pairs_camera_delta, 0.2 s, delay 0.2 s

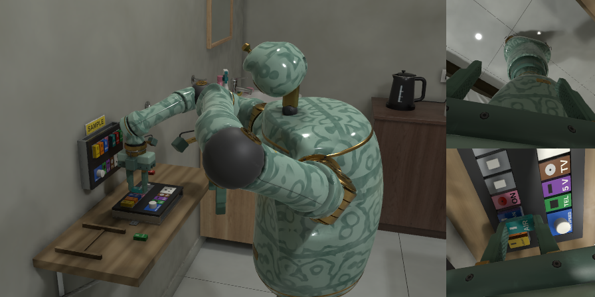R -274 126 1487, -1 94 34, 96 11 -27, 37. L -14 106 1029, -2 94 35, -15 -34 93, 110. Base. Camera 1567, 2 -94 -35

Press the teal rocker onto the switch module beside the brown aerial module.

R: position x=+0 y=-10 z=+58 rotation rx=+0.3 ry=-1.5 rz=-0.3 grip=-11 | L: position x=+0 y=+0 z=+0 rotation rx=-0.1 ry=+0.0 rz=+0.0 | base forward=+0 left=+0 turn_left=+0.0
